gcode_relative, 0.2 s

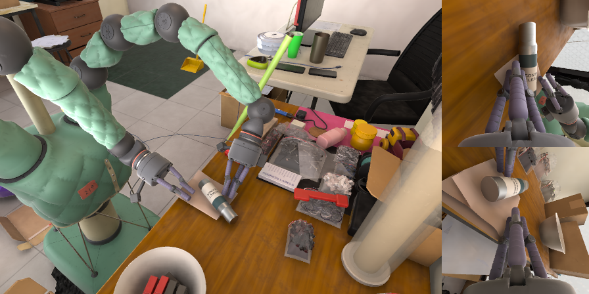R 541 40 29, 95 0 -31, 31 0 95, 14. L 630 108 23, 1 -72 -70, 8 -69 72, 12. Camera 846 -292 582, -39 65 -65, 85 52 0

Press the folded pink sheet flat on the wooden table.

T1 G91 G1 X-3.8 Y-0.9 Z0.1 A0.0 B0.0 C0.0 S14.3
T2 G91 G1 X-4.0 Y-0.2 Z-0.2 A0.0 B0.0 C0.0 S12.4
